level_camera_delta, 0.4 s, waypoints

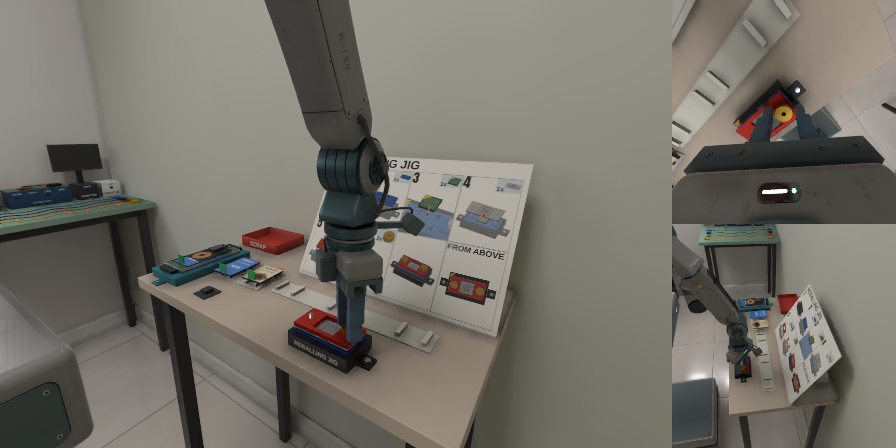R 20 263 401, 0 100 0, 29 0 -96, 32. Base. Camera 1118, 0 28 96, 100 0 0

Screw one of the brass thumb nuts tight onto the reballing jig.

R500500500500488500484
